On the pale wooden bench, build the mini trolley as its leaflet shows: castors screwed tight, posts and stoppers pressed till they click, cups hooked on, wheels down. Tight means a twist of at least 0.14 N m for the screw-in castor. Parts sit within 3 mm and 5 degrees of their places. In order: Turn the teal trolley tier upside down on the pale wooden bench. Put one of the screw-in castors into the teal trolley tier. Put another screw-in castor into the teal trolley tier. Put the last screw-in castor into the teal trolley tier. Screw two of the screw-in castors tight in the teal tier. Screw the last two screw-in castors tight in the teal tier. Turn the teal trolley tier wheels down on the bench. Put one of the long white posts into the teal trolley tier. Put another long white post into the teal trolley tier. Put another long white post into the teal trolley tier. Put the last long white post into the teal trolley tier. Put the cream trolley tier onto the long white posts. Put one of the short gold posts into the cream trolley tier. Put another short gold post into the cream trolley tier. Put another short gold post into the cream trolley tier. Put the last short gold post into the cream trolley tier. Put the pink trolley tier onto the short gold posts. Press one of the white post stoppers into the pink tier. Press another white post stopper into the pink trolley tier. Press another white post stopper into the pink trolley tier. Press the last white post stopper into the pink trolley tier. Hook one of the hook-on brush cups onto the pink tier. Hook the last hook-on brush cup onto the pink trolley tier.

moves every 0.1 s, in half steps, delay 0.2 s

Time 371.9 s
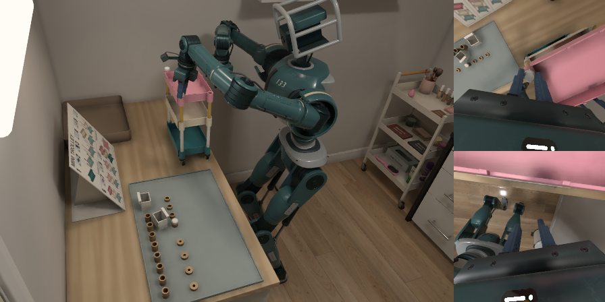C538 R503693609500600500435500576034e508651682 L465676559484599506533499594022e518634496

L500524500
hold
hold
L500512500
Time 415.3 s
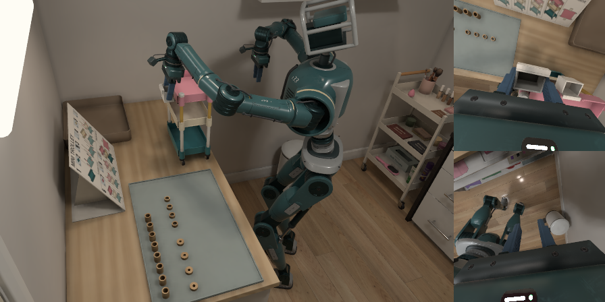C538 R548693640500600500475500597034e585651703 L453672556482598494466499594049e508645504

L539460590e513458569
L546476593
L551492596
L558502595e514480558
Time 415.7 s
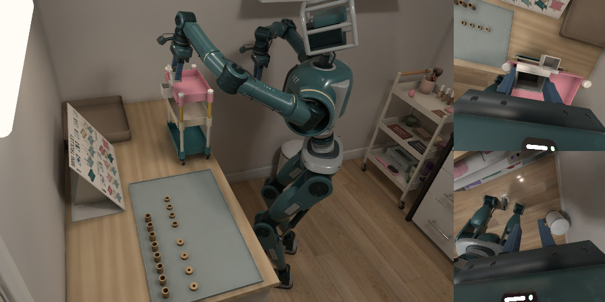C538 R548693640500600500475500597034e585651703 L459661574481598494465500594049e511633519

L570514585e513482542
L579520570
L588530552
L592540540501500498500
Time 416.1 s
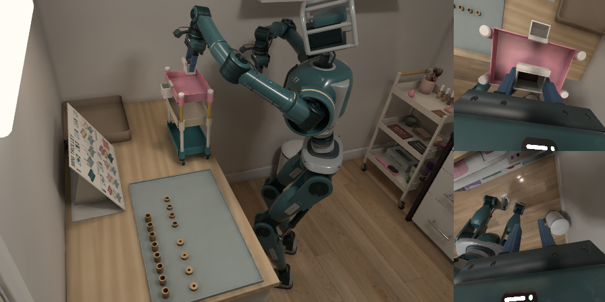C538 R548693640500600500475500597034e585651703 L472662592481598493465500594049e513629530

L581548530
L563554522
L539556512
L520554505
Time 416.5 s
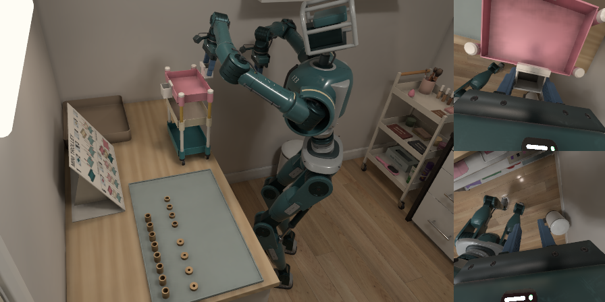C538 R548693640500600500475500597034e585651703 L490670600481598493465500594049e513630531

L505542503
L502526501
L500512500
L500504500
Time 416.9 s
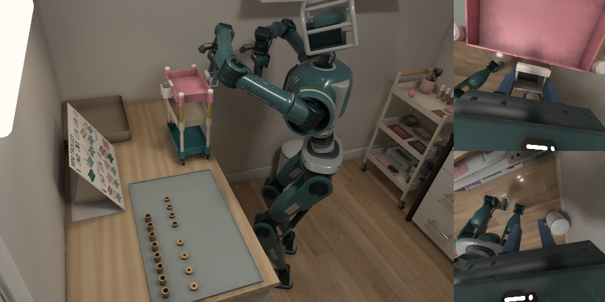C538 R548693640500600500475500597034e585651703 L493680602481598494465500594049e511634531

hold
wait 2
L496500498
L493502497
L487504494
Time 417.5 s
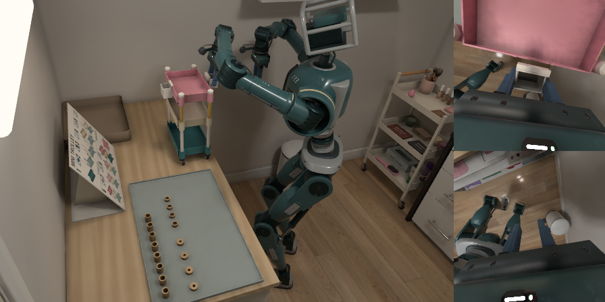C538 R548693640500600500475500597034e585651703 L494681602481598494465500594049e511635531

L486506493497500501500
L487504494
L493504497
L495504497
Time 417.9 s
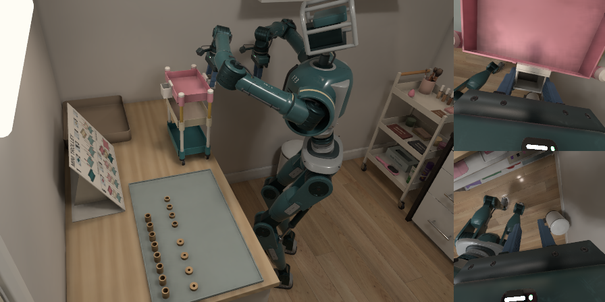C538 R548693639500600500475500597034e585651703 L491682600481598493465500594049e511635530

L498504499
L500506500
L500510500
L498512499
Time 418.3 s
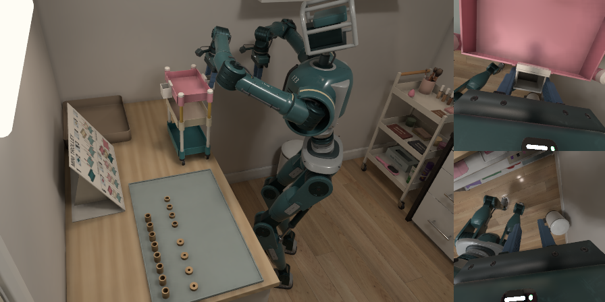C538 R548693640500600500475500597034e585651703 L490683600481598492465501594049e510636530

L500512500
hold
L500502500
hold
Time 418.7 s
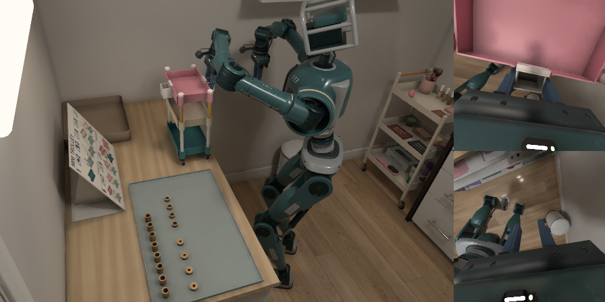C538 R548693640500600500475500597034e585651703 L490685600481598492466501594049e510637530

hold
L500504500
L500508500502502501500
L500510500
L500508500
L500506500
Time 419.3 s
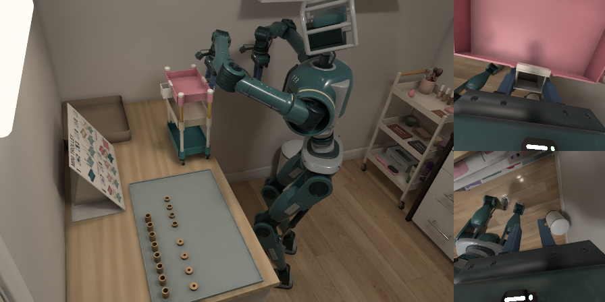C538 R548693640500600500475500597034e585651703 L490686600481598493466500594049e510637529

hold
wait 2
L500506500500500500513
hold
hold
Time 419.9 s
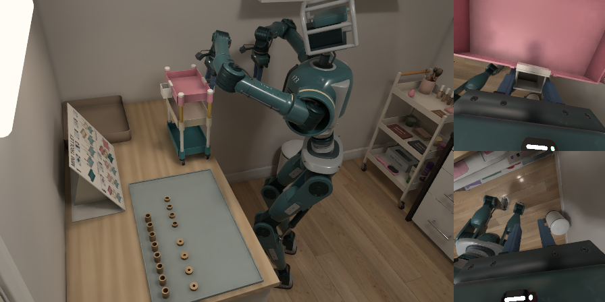C538 R548693640500600500475500597034e585651703 L490687600480598493466500594049e510638529

hold
hold
hold
L500492500
L500482500
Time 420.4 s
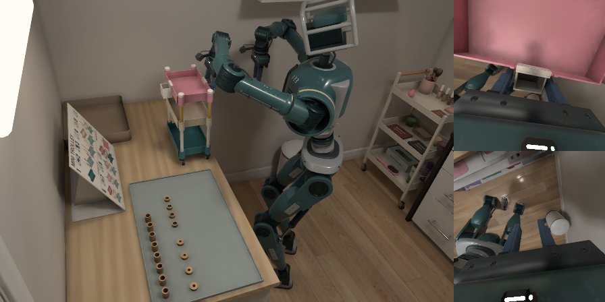C538 R548693640500600500475500597034e585651703 L490687600480598493466500594062e509638529

L500468500
L502456501
L506442501
L514434498
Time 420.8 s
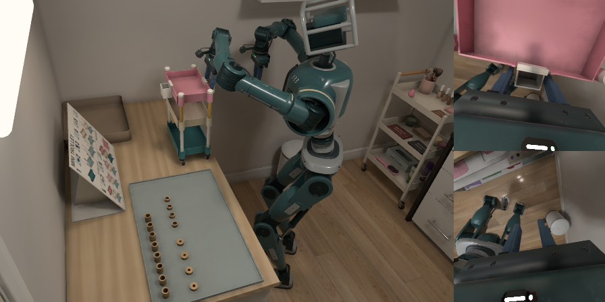C538 R548693640500600500475500597034e585651703 L490683600480598493466500594062e510636529

L529432496
L541436493e524452496
L548446492e528446493
L547456494e523458493
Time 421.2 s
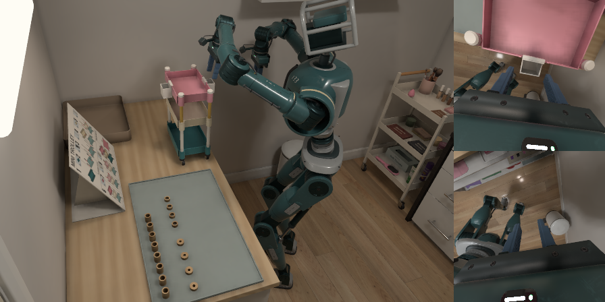C538 R548693640500600500475500597034e585651703 L494670600480598493466500594062e513631530

L536470495e515476496
L524482496
L511490496
hold
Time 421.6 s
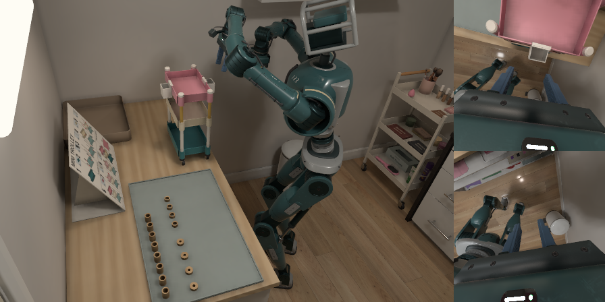C538 R548693640500600500475500597034e585651703 L503661598480598493466500594062e518622528

L500500500
hold
hold
hold
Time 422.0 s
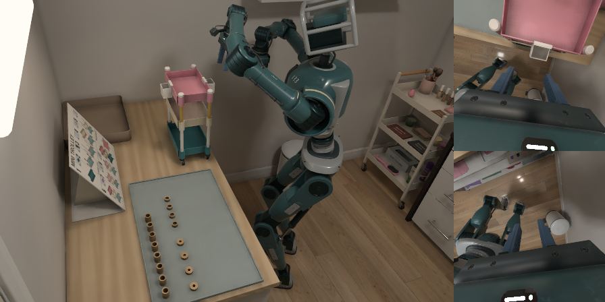C538 R548693640500600500475500597034e585651703 L504660598480598493466500594062e518621528

hold
hold
hold
hold
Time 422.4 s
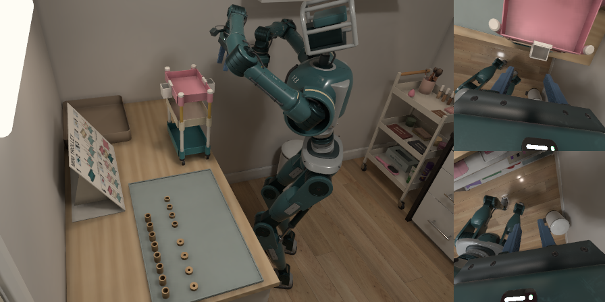C538 R548693640500600500475500597034e585651703 L504661598480598493466500594062e518621528

hold
hold
hold
hold
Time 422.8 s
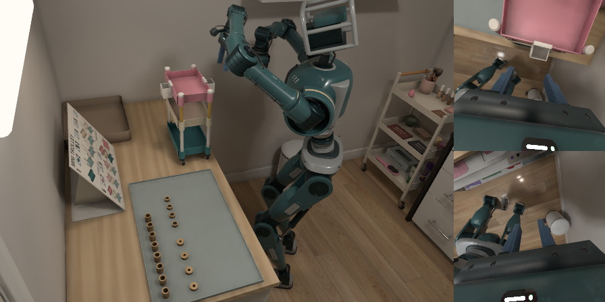C538 R548693640500600500475500597034e585651703 L504661598480598493466500594062e518621528

done
